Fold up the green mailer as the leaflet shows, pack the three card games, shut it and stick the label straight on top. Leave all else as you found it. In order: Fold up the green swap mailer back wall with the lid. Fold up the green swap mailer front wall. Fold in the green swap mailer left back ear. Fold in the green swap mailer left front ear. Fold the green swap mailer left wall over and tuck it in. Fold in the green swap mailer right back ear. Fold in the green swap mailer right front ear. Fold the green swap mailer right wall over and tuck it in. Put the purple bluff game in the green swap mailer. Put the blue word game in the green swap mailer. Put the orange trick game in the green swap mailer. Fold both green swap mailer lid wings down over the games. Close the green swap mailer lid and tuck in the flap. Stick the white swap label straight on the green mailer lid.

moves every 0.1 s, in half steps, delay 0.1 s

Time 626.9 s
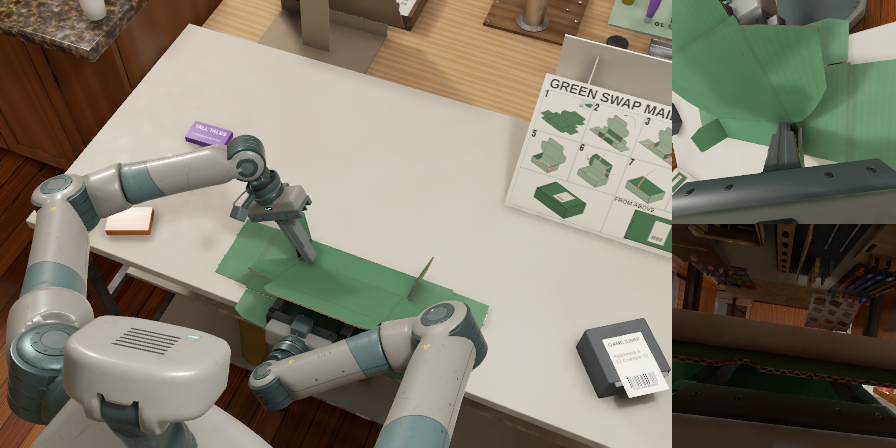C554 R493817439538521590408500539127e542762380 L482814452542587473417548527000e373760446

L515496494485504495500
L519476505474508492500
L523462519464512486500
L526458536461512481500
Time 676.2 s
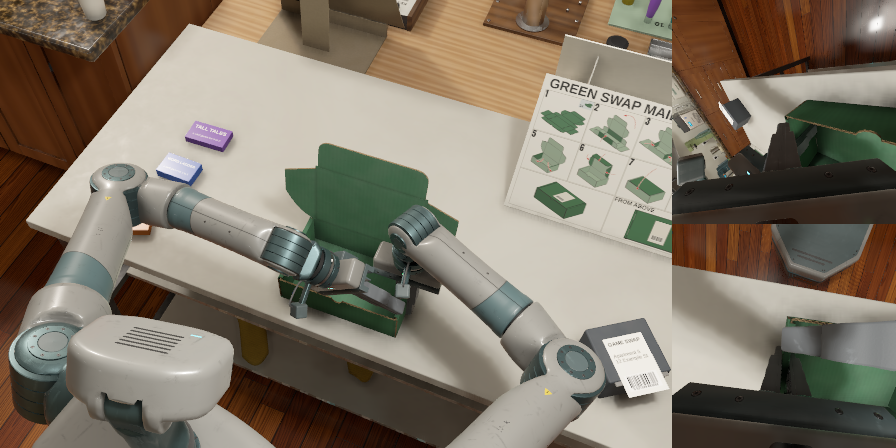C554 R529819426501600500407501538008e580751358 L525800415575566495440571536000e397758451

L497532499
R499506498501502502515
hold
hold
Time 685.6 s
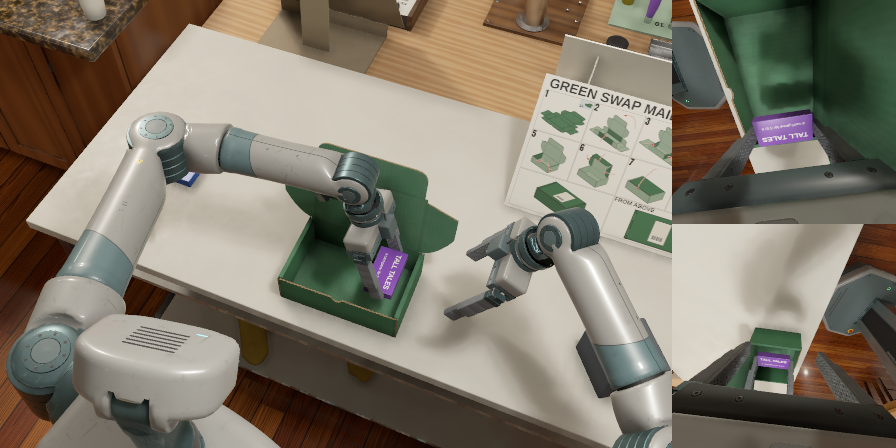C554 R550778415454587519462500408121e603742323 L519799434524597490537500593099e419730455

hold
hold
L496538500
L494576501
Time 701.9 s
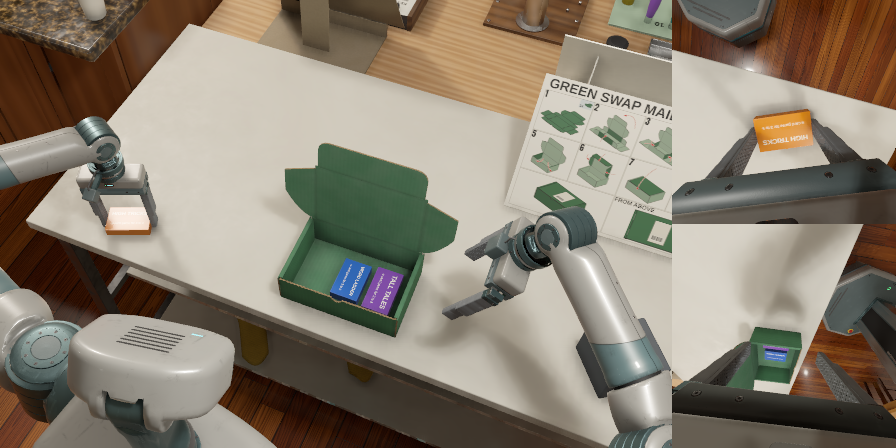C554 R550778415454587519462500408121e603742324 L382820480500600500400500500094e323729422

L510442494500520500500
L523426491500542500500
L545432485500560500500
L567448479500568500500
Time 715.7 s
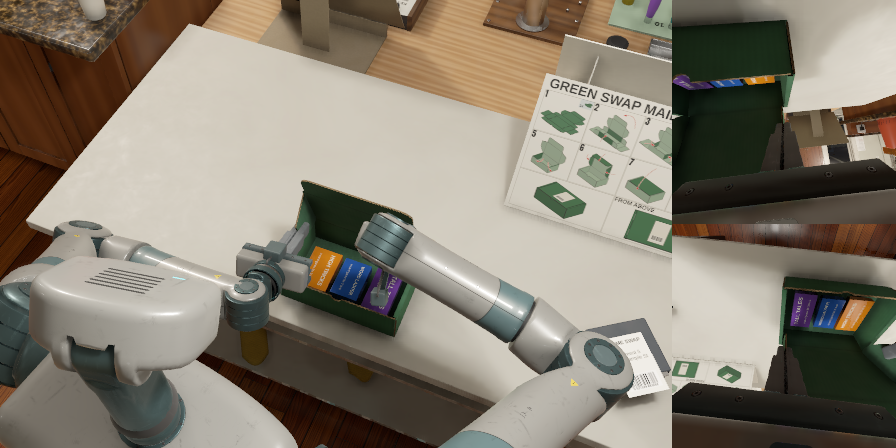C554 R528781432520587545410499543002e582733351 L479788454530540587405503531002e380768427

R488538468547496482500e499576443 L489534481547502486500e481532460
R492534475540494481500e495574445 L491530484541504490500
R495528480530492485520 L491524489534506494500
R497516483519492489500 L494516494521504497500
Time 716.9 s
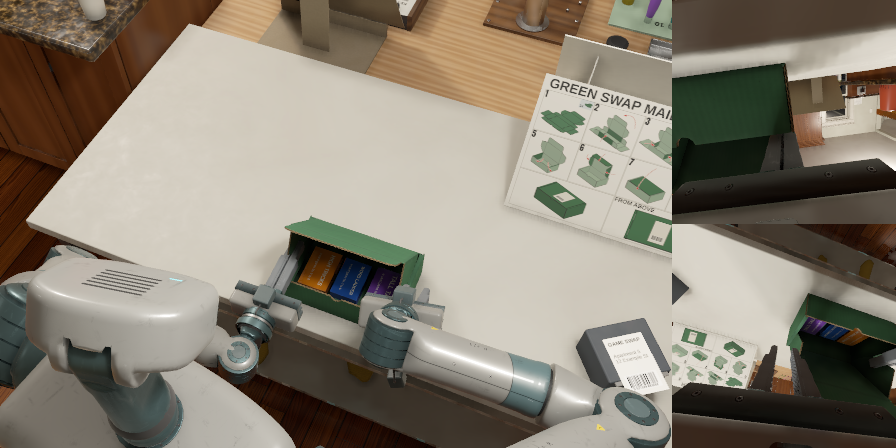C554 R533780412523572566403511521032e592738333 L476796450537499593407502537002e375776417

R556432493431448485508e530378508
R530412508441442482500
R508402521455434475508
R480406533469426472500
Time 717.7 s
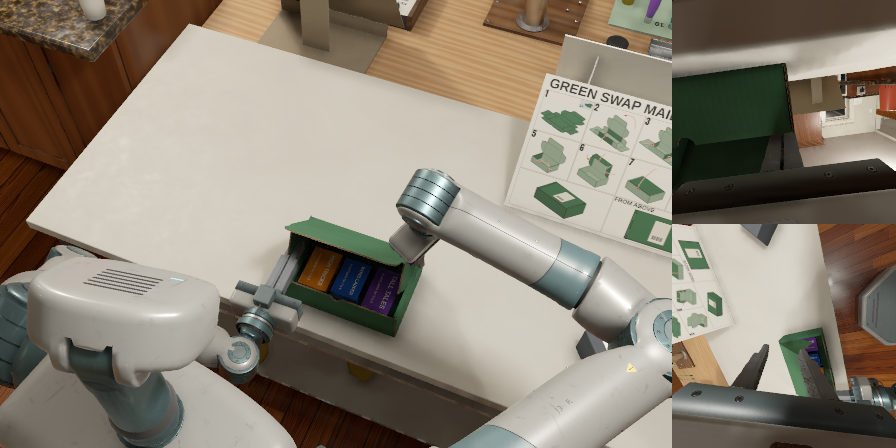C554 R536754419513594533427531439055e594698345 L476796450537499593407502537002e375776417

R379496559490440478500e411472605
R370512562494460485500
R364528561
R391534548
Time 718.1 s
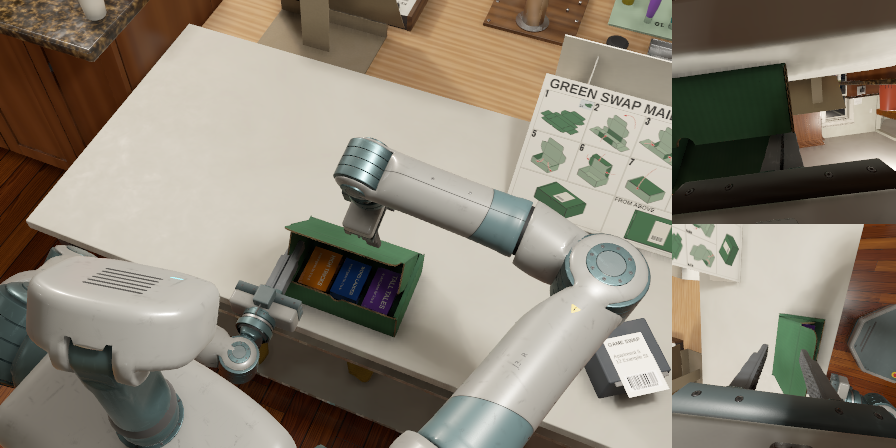C554 R512754432513594531464533413058e578693365 L476796450537499593407501537002e375776417

R440522524503498501500
hold
R501500497
hold
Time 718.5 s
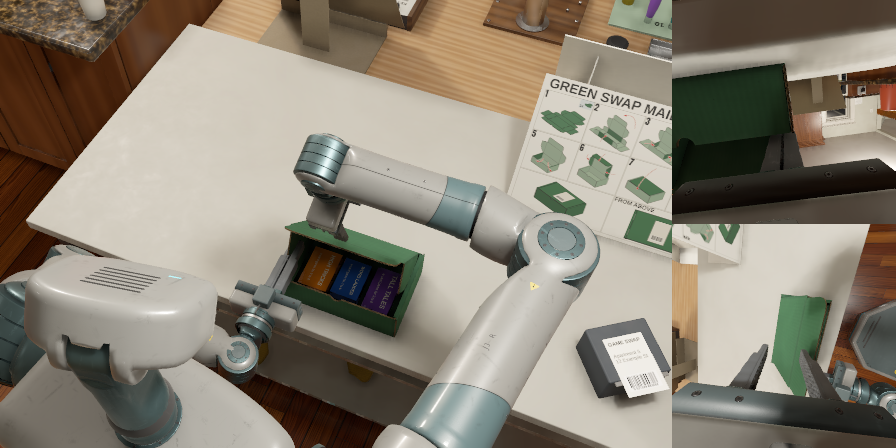C554 R501758437513594531465534413058e566695374 L476796450537499593407501537002e375775417

hold
R498500497
R496510486
R493522476
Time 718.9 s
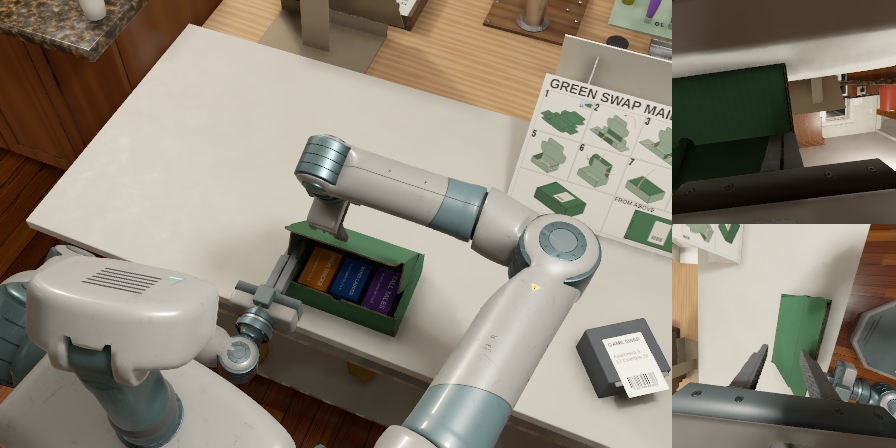C554 R501758437513594532465534413058e566696374 L476796450537499593407501537002e375776417

R492536470
R490544471
R493550481
R498556489
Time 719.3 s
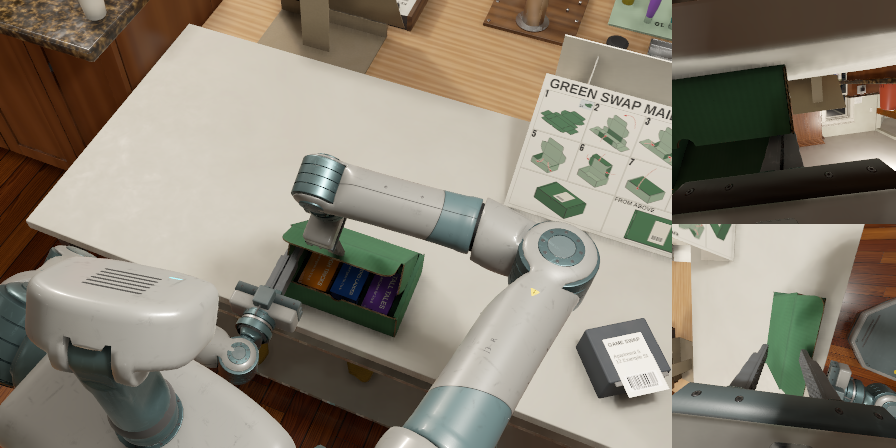C554 R499764432512594532465534413058e567699374 L476796450537498593407501537002e375776417

R501558497
R503556501
R505550509
R508540514500500500497
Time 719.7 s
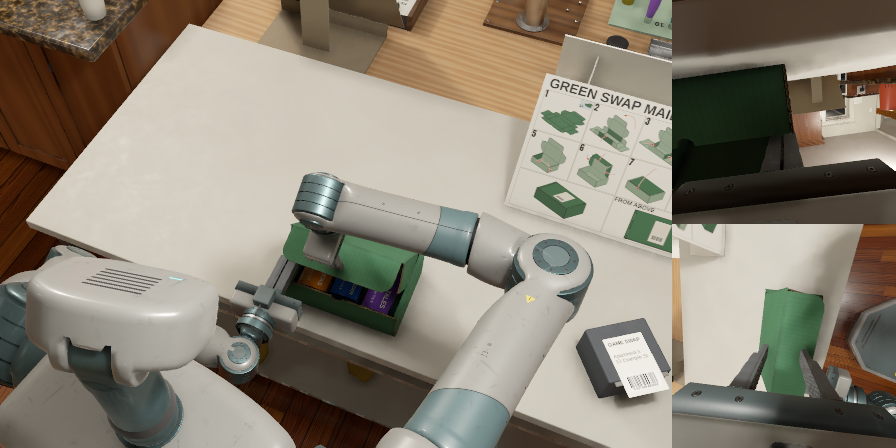C554 R499774432512594531465534413058e567706374 L476796450537499593407501537002e375776417

R509530520
R510522522498500501500
R511518523
R510514522500502500495
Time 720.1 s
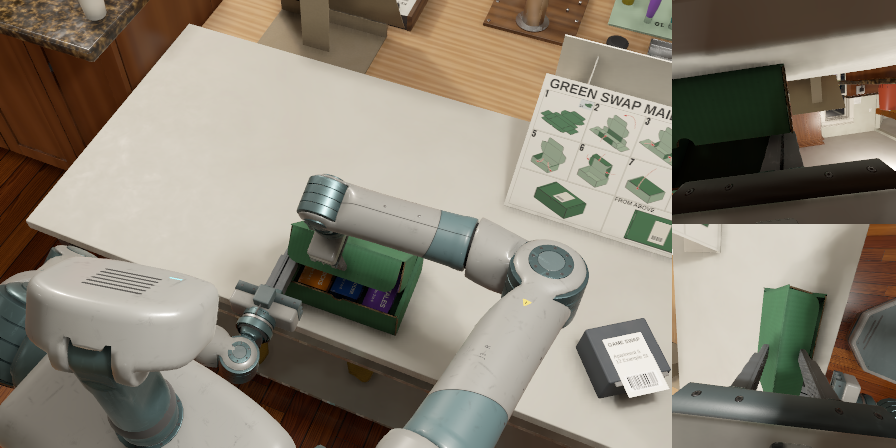C554 R500779435512595530465532412055e566709374 L476796450536499593407501536002e375776417

R507512517503502498500
R505508513506500499490
R504508507506500499500e500500500
R503506505506500499490
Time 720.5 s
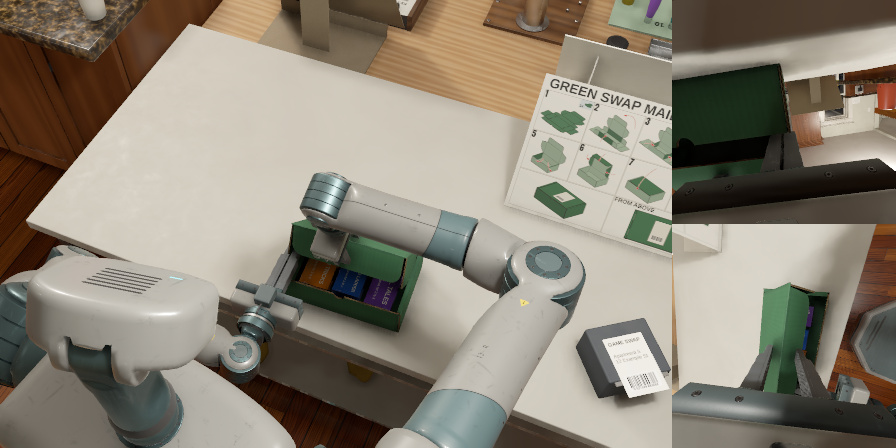C554 R501781438512594530465533412041e566710374 L476796451535499593407500535002e376776417

R502504503506500499489
hold
hold
L501498495497502499520
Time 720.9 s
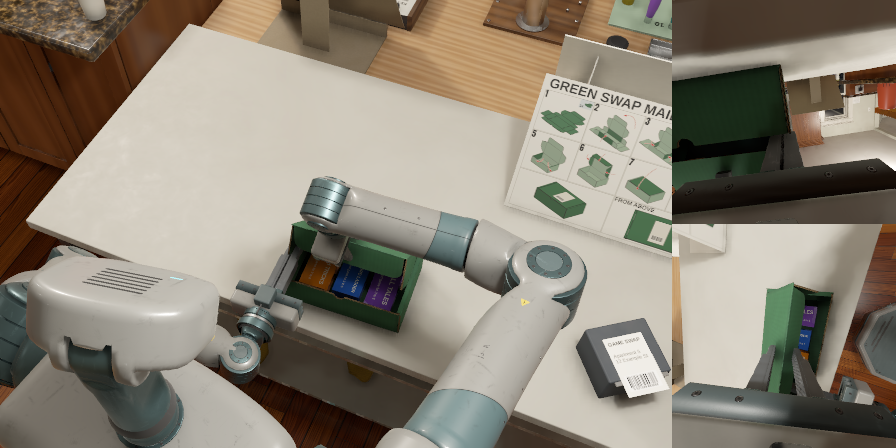C554 R501781438513593534466536413031e566710374 L476796451536499593407500536002e376776417

hold
L496498489
R499502498500500500503 L484498461500502500500
R499504498 L467498431497502499500e478512478
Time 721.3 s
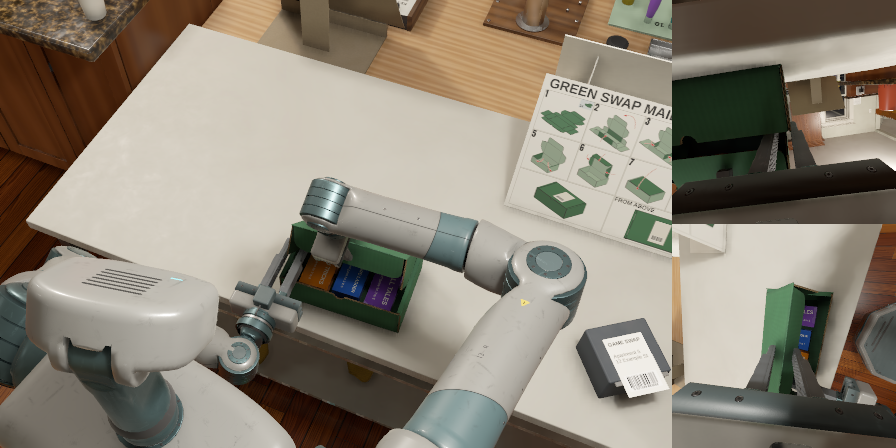C554 R501782438513593534466536413031e566710374 L476796449536500593407501536022e375776417

R497506490502502499500 L445498442487508498500e443486489
R493512481508502498497 L429494477475514496500e406448513
R491526473523500491500 L428492507462522494500e380408533
R490536471536500486508 L439490519449526493500e376380542
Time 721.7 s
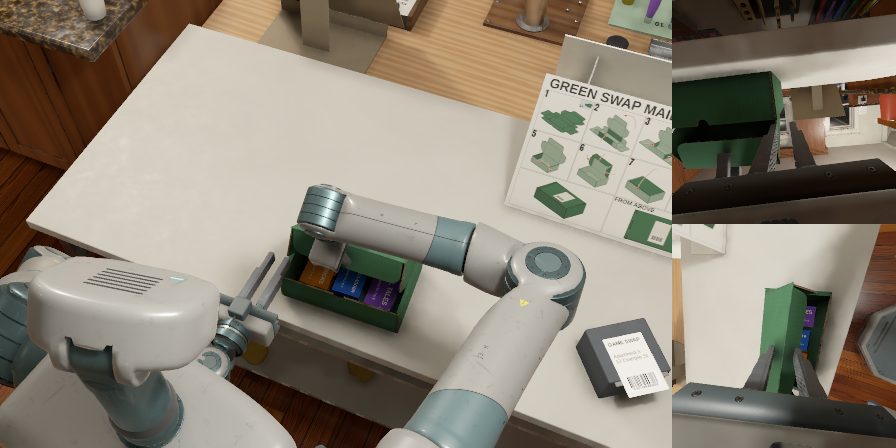C554 R501783437515592537466539415034e566711374 L466796441542509590409506542022e366774415

R490544471543500482500 L454488525444530491500e379356543
R492546475544500484500 L463486531442530492500
R492542479540500486500 L471488538440530493500
R495536484532500488500 L476486542441528498500
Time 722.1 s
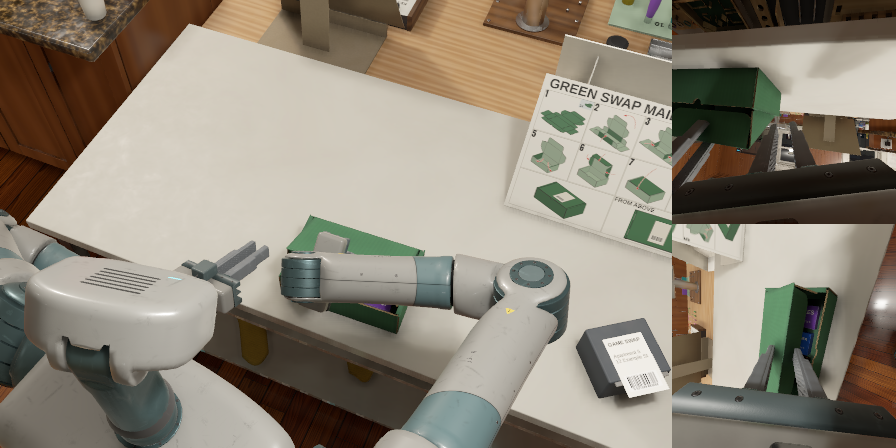C554 R499791432524577559471564428035e564719373 L457794447558536573419527552022e343749423

R497522490521500492500 L482482541449518509500
R499512494511500496500 L486480536458510520500
R500504496502500499503 L492480530463504528500
R500502493482500506500 L496480528465502532500
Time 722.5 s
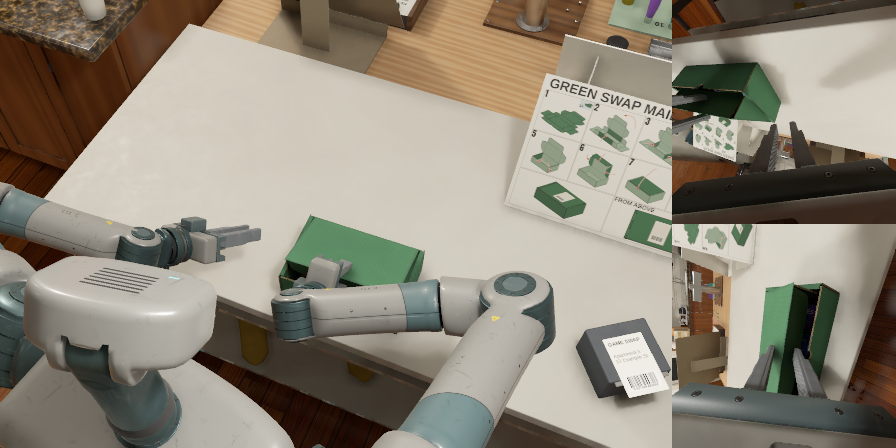C554 R498795431528567569475574438035e561727373 L454792455562559552422537550022e332726426

R499500491464500514500 L499478526465502532500
R498498489453500518509 L502476524464504533500e544446548
R496504486446500522500 L506472522463504536500e560444555
R494506482444500523511 L513466518459504538500e575448561
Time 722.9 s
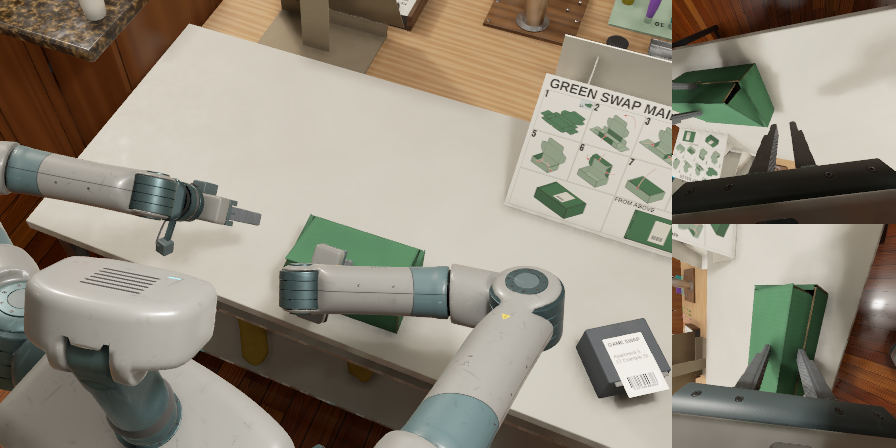C554 R498795430522583552470556423049e563724372 L453788460548580536416531544022e337716433

R493514476449500523500 L516460516457502541500e596456565
R490520476456500519500 L518458515454502543500e610458565
R491526477467500515500 L516464507464502533500e588470548
R493528483477500509500 L509478499
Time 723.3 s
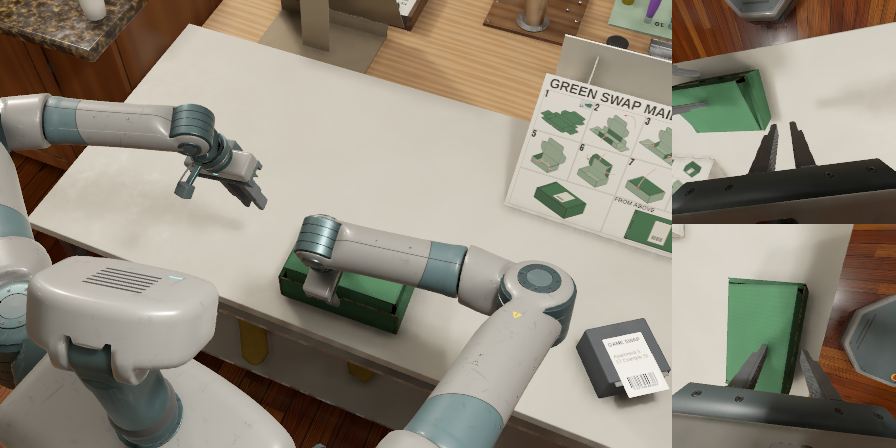C554 R497798426510597524464526410060e565720372 L456781465526596512410519538022e353707444

R496526489487500505500
R497526490
R499518494
hold
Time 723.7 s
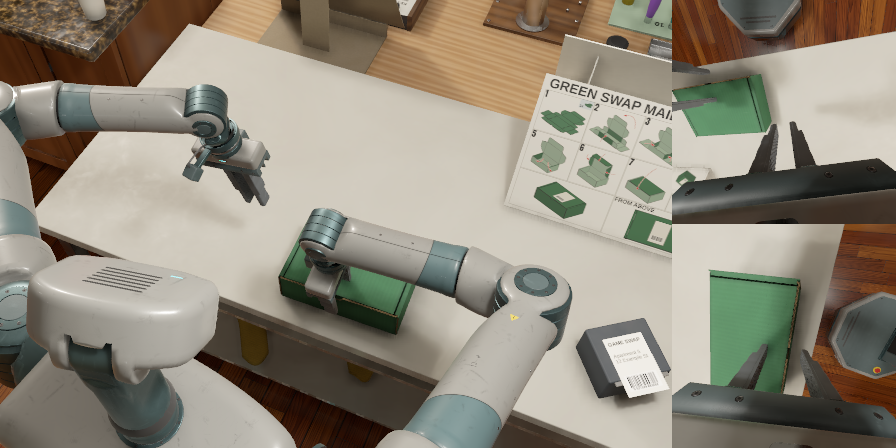C554 R496803425506598516464517408060e564723372 L456779464522597506409518538022e358704447

R503504498
hold
hold
R503500498500500500503
hold
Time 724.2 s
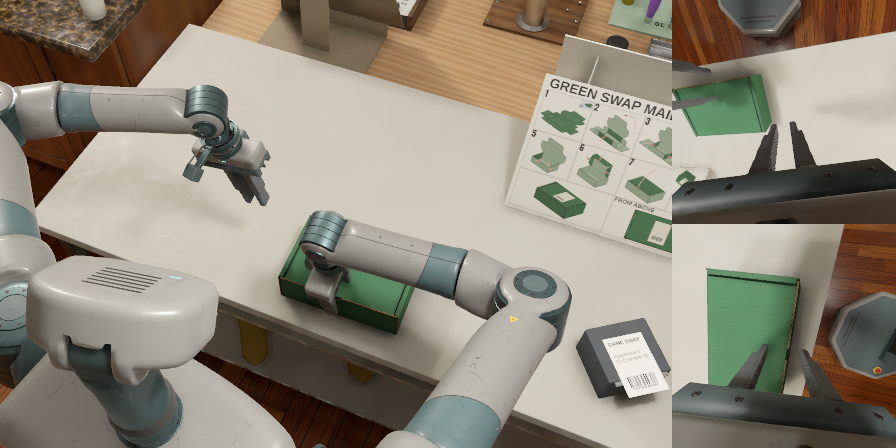C554 R496804425506598516464517408060e564724372 L457780464522597507409518538022e358705447

hold
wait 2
R502490499
R502476499
R502460499
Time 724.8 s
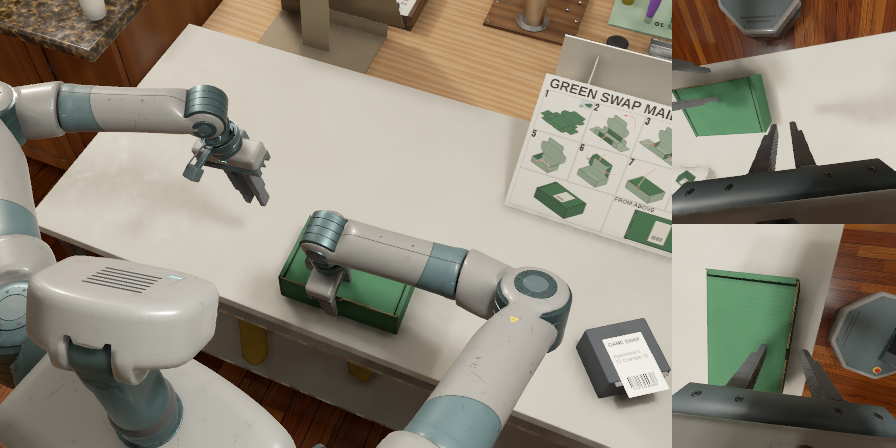C554 R496803425506599516464517408063e564724372 L457780464522597507409518538022e358705447

R508452493500500500495
R542444469e544460476
R584442442500500500495e580452446 L503498494
R622454427 L521498488499500503500
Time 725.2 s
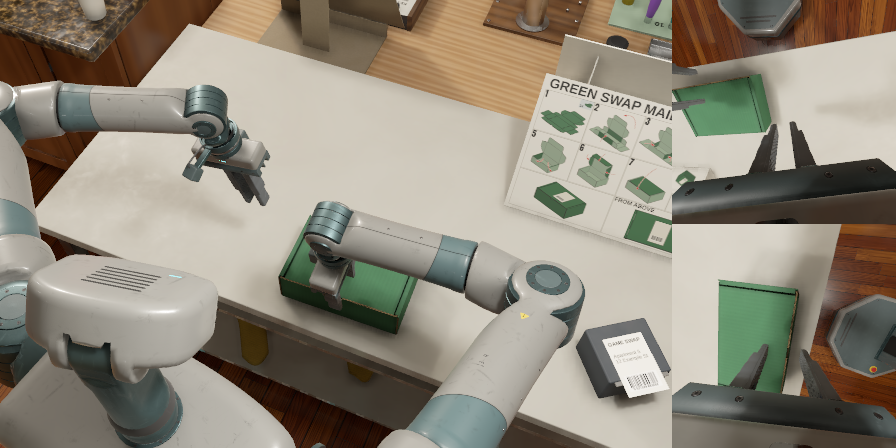C554 R500795422506598516464517408053e567719371 L456780465522597507409518538022e358705447

R638476424500500500496 L541498478499500505500
R645492427 L555498475498500508500
R646498429500500500496 L557502474498500508500
R642498431504498500500 L557502474499500505500
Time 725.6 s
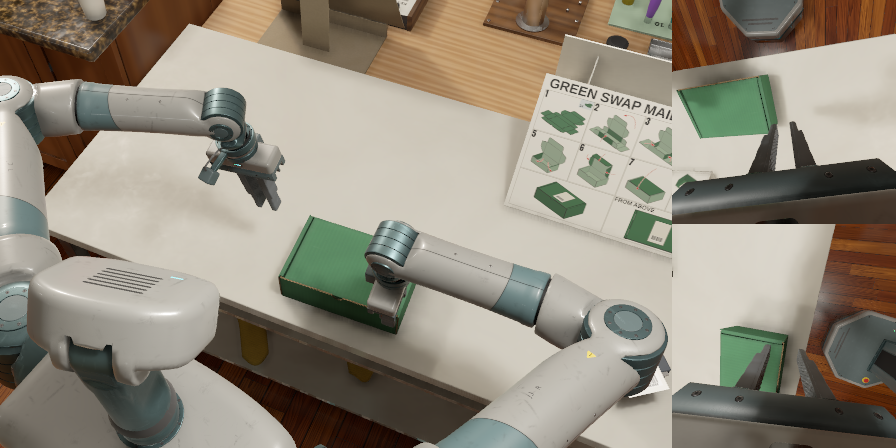C554 R525790409506598517464518409045e588713352 L464780461518598505409515538022e365705450

R641498432512496497496 L554500473499500505500
R636500435526490497500e576482326 L554500473499500505500
R629500436539486496496e567484298 L554500473500500507500
R626498438548482495500e553484277 L552500474499500505500
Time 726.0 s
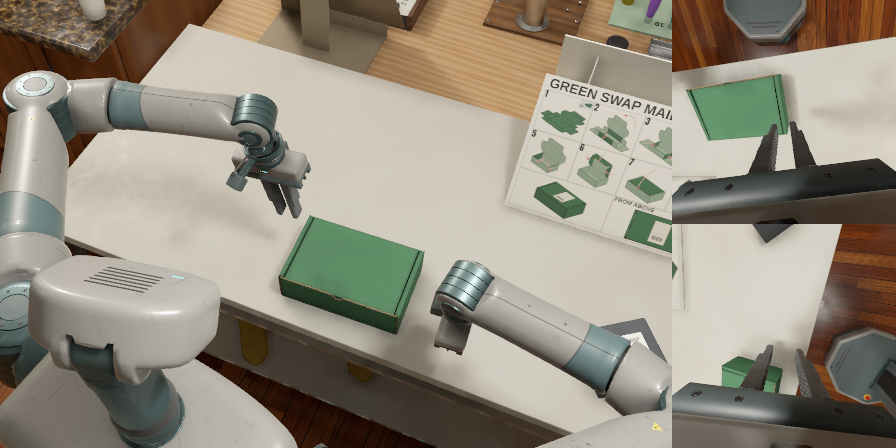C554 R550791397506596527468528410037e604711324 L474780457514599504408512537022e377706453

R624498439551480496496e529494268 L552500474499500505500
R624498439554480496500e504496266 L550500475499500505500
R629498439554480496497 L552500474499500505500
R630498438555480495500 L551502477497500506500
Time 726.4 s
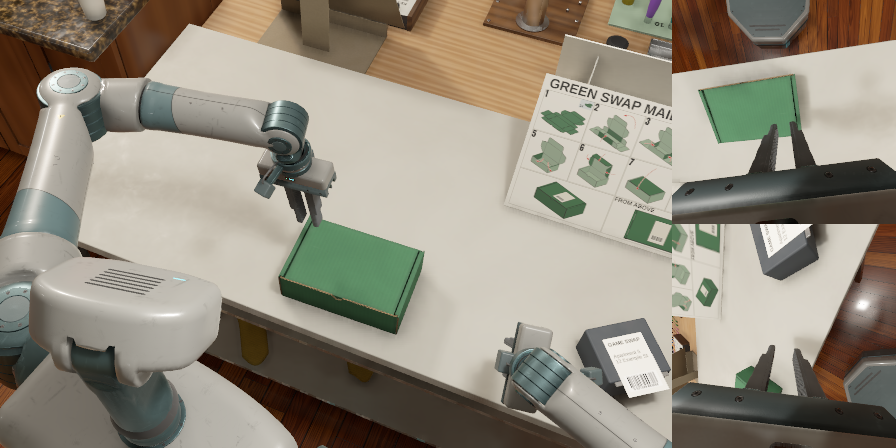C554 R574791386503582557479556420030e610709282 L484781452510599503408508537022e390706455

R629496439554480494500 L551502477497500506500e575498502
R609496445548482495500 L544502481499500505500e567498500
R575496461533486497500 L529500486e544494500
R542496477520492498500 L516500491e527502498
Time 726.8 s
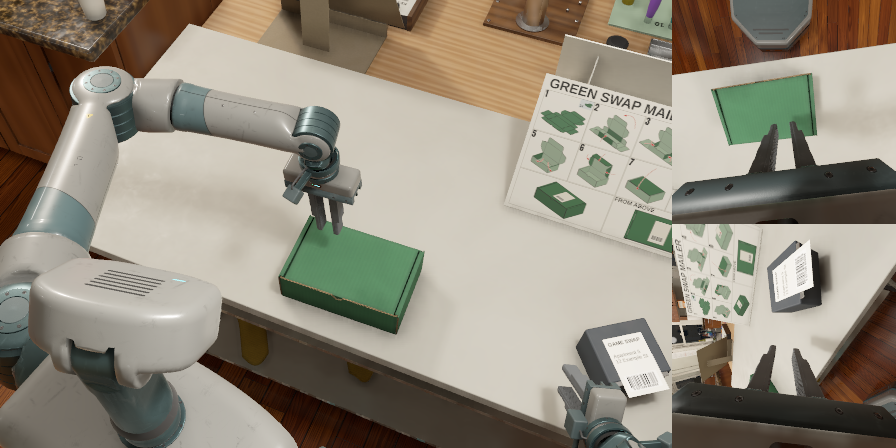C554 R596791375497560580490579440030e604706250 L493781448506600502407505537022e403706456

R528496488513494499500 L509498495500500500500e518500499
R524498490512496500500 L509500495
R528498488512496500500 L510500494498500501500
R527500487513496499500 L510500494
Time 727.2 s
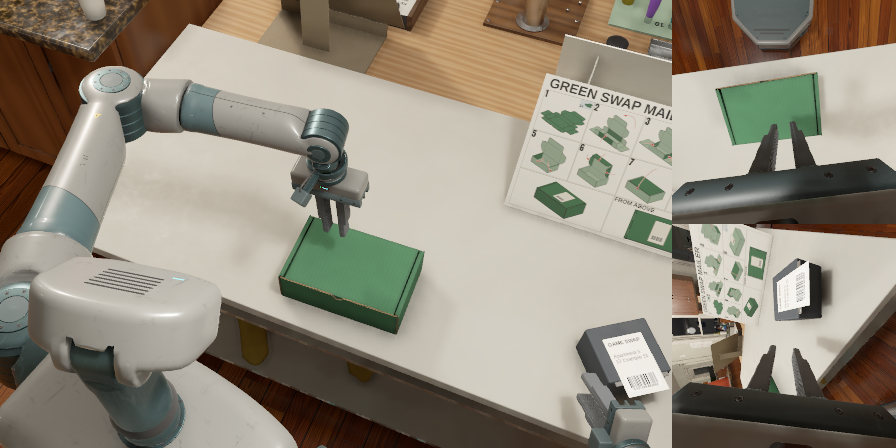C554 R602791373494554584492584446030e602707245 L495781448506600502407505537022e407706456

R529498486512496497500 L509498492499500503500
R527498487512496497500 L508498493
R534498487515494498500 L512498493
R563504477527490498500 L523500489499500503500
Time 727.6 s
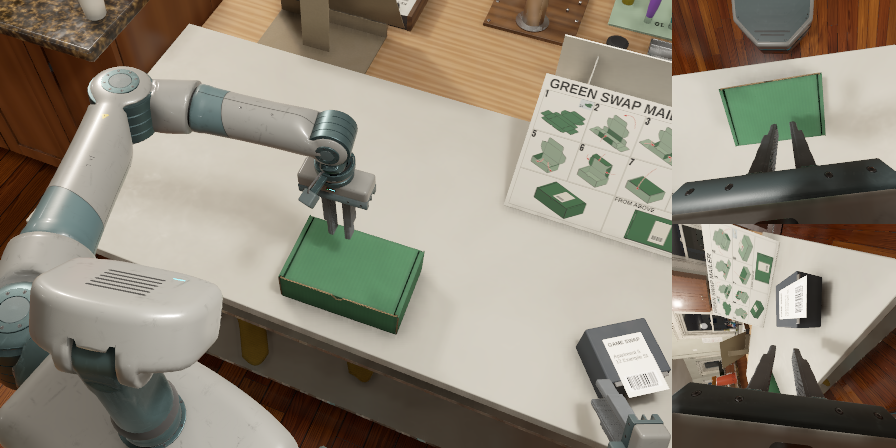C554 R608791370492546588495588453030e601708244 L498781446504600501407503537022e410706456

R594506466538486498500e501554522 L537500483
R607508461542484496500e501570534 L542500480499500505500
R598510461539486496500e504576546 L538500482
R587504467537488497500 L532500484499500505500
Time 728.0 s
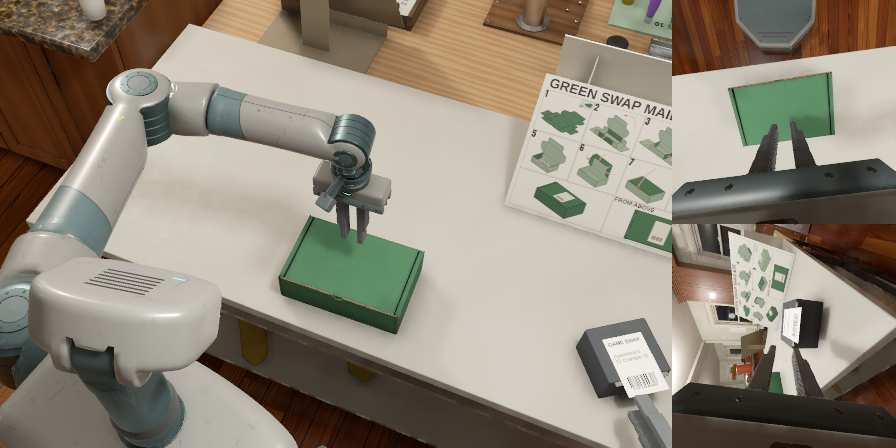C554 R625793364484526595499597474030e601715247 L504782443502600501407501537022e417706455

R565500476529490497500 L522500487
R534496487517494497500
hold
hold
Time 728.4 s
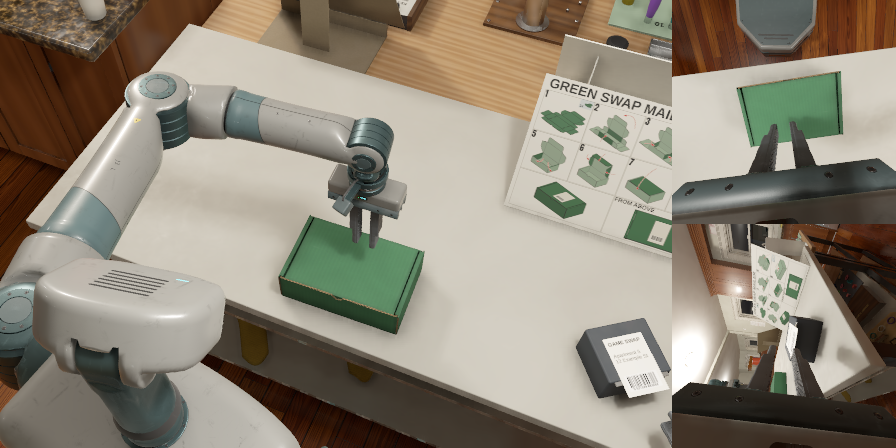C554 R636794360478511597502599489030e602727255 L509782442500600500407500537022e424706453

hold
hold
hold
hold
R496496500 L496500500
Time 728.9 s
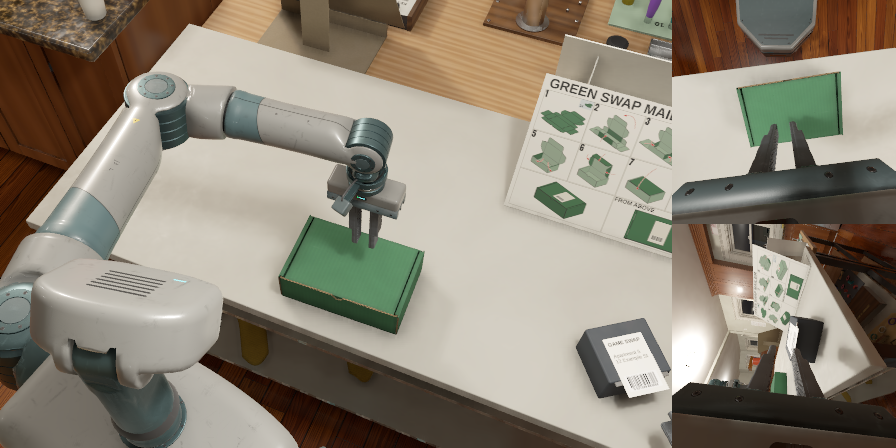C554 R636793360479511597502599490030e602727255 L508782442500600500407500537022e424706453

R494494501 L494500501
hold
hold
hold
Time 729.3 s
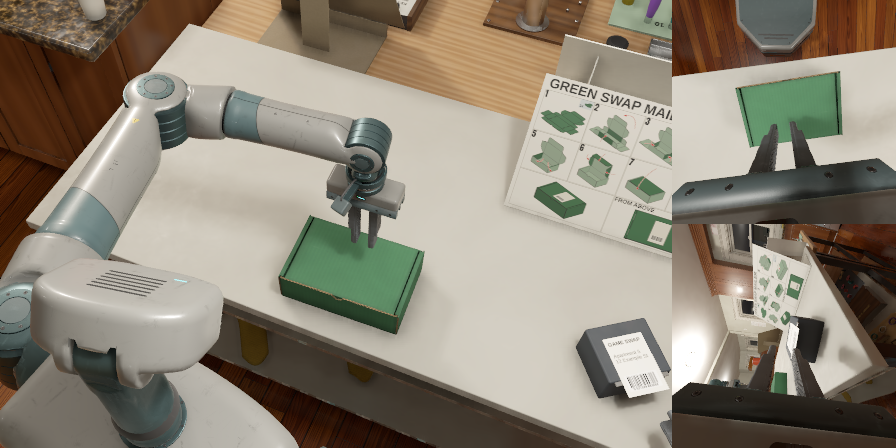C554 R635793361479511597502599490030e602727255 L508782442500600500407500537022e424706454

R491528528
R483554558
R477552576
R483528570
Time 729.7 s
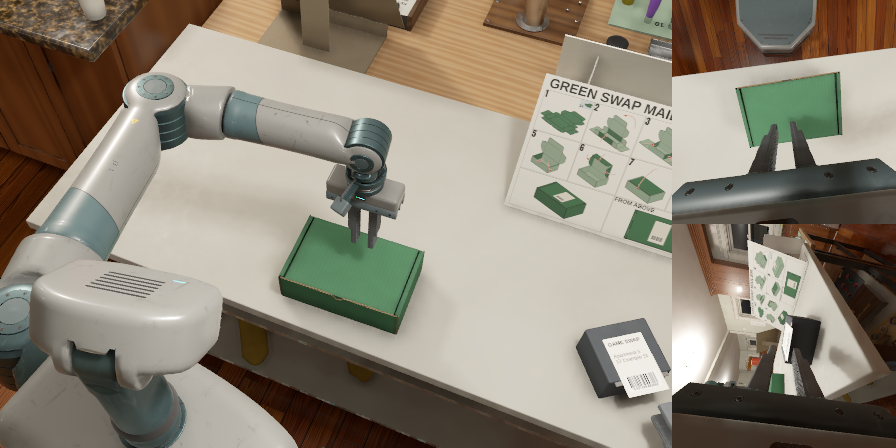C554 R634799367478510597502599490030e601732259 L508782442500600500407500537022e424707454

R488506551500502500500
R490498531
R492496514
R494496506500500500470
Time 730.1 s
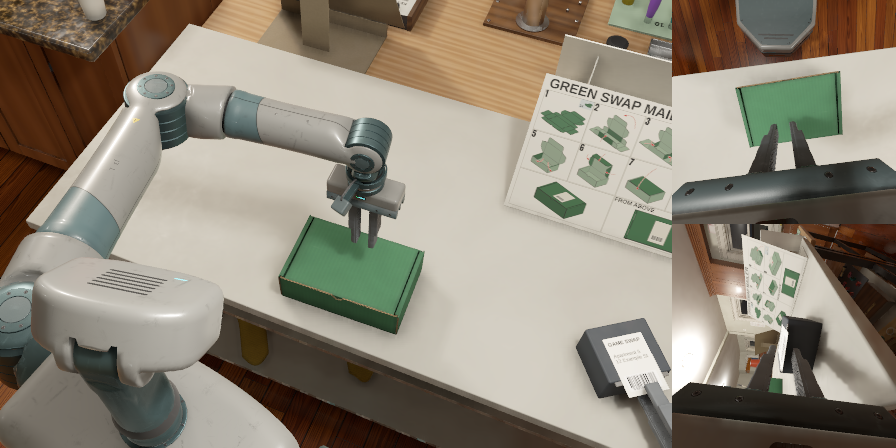C554 R632802376479510597502599490030e601737266 L508782442500600500407500537022e424706454

hold
hold
hold
hold
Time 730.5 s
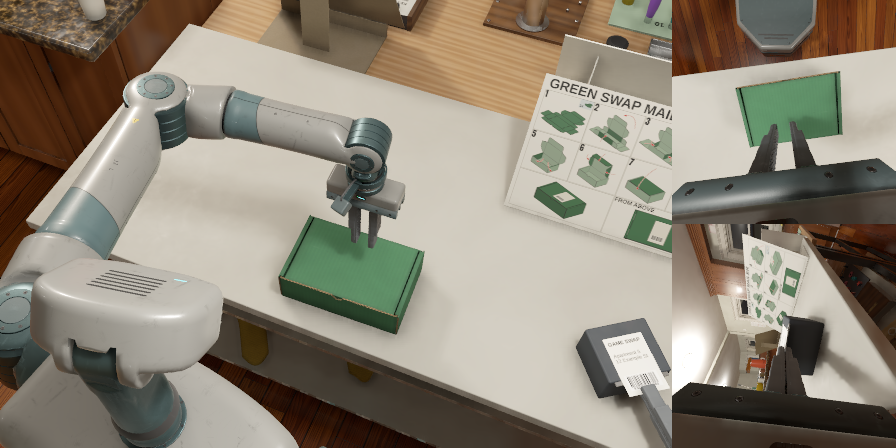C554 R632801377479510597502600490000e601737266 L508782442500600500407500537022e424706454

R498494504
R497484506
R495462507
R491440508500502500500
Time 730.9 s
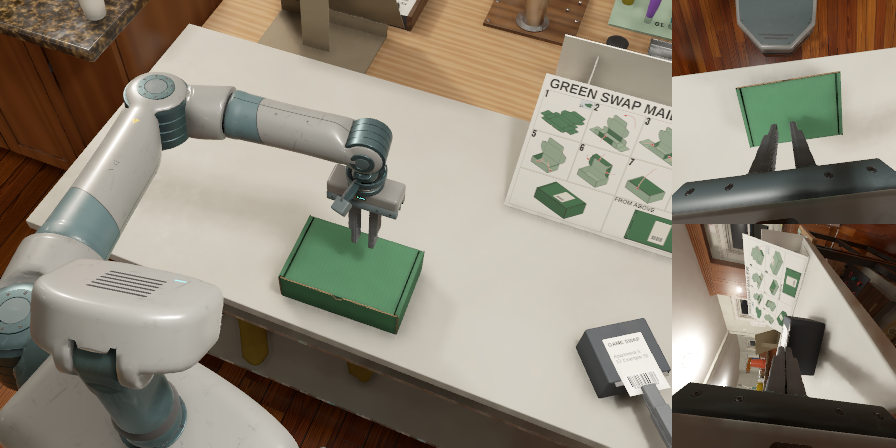C554 R632800377479510597502599490000e601737266 L508782442500600500407500537022e424707454

R459428517500508500500
R423432527499512498500
R388452538500514500500e496470454
R373476544500516500500e491500473
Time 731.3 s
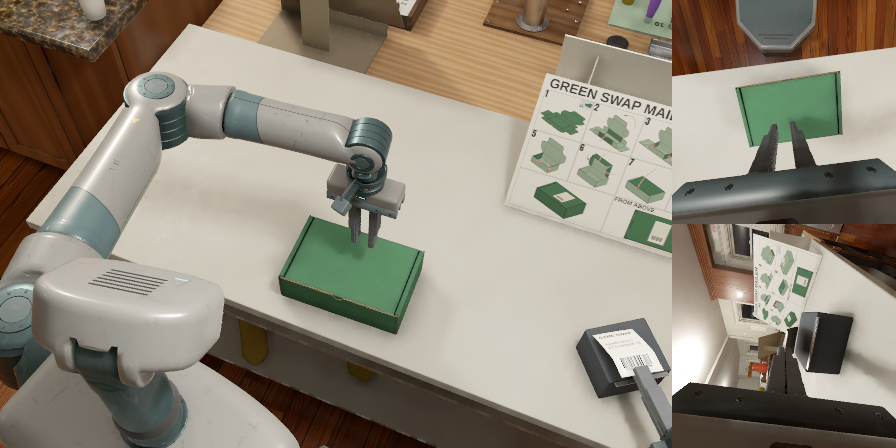C554 R623789381484510598502599490000e602728258 L508782442500600500407500537022e424706454

R367492550500516500500e485526483
R367500550500516500500
R380500545500514500500
R397498537500512500500
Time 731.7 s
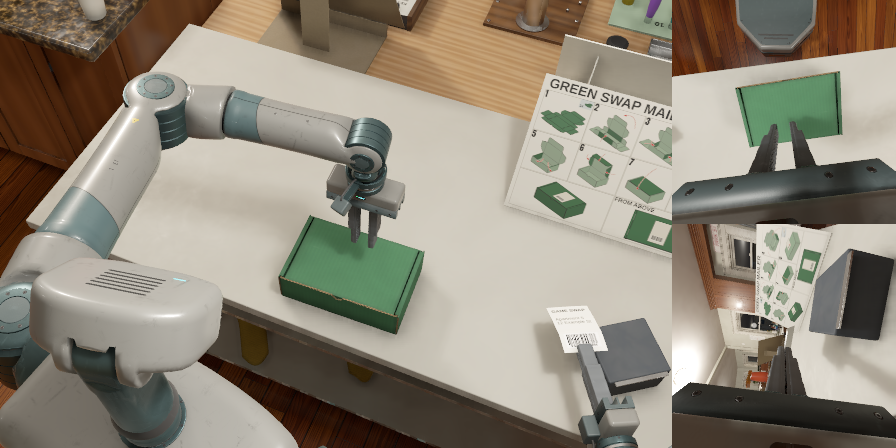C554 R600787390495511599500599489000e599731253 L508782442500600500407500537022e424706454

R408496533502510499500e461582497
R413496530502510499500e462578506
R416496531502510499500e478556522
R420496530500510500500e492538537
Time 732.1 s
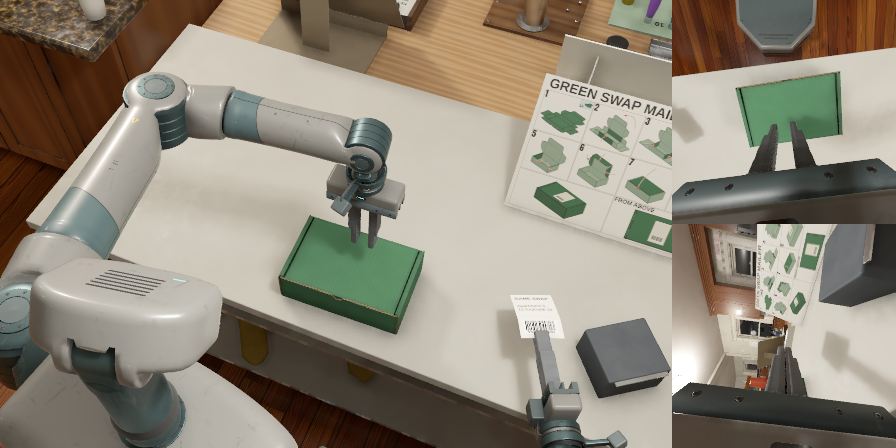C554 R585787396501510599499599490000e592745251 L508782442500600500407500537022e424706454

R410498536500510500500e496538553
R393500542499512498500e495546575
R378500548499516498500e495550603
R373498549499516498500e495546626
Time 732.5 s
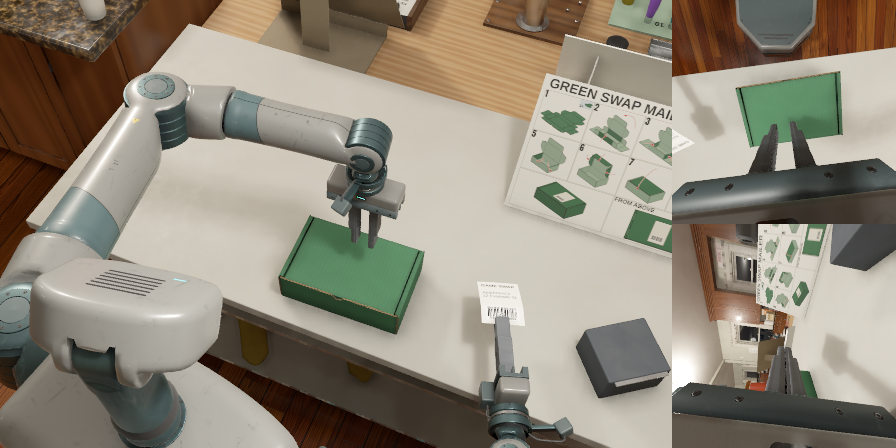C554 R566787404509510599498600490000e591753260 L508782442500600500407500537022e424706453

R375498548499516498500e498534652
R378500546499514498500e500518674
R383500545498514501500e489508694
R379498547498514501500e466506707
